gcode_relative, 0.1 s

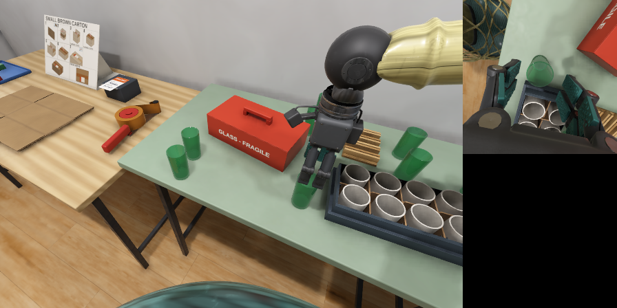R 487 -69 140, 0 0 -100, 99 -13 0, 70. Base. Camera 129 21 498, 69 19 -70, 26 -96 0

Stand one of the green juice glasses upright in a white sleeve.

G91 G1 X0.9 Y0.3 Z-12.3
